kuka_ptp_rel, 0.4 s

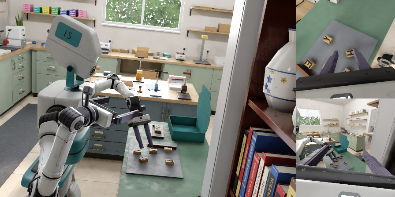R joints 21 59 49 112 -48 88 -8, 330 -317 1330, 47 88 -7, 87 -48 -13, 128. L joints 96 70 -103 131 -103 48 16, 436 165 957, 39 -43 -81, -75 -66 0, 56. Torso joints 373. Base. Camera 449 -1414 1704, -2 96 -29, 99 5 10

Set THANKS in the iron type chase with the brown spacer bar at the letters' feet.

L: PTP_REL {A1 -3.63, A2 -3.29, A3 -0.46, A4 1.95, A5 -10.61, A6 -1.77, A7 10.60}
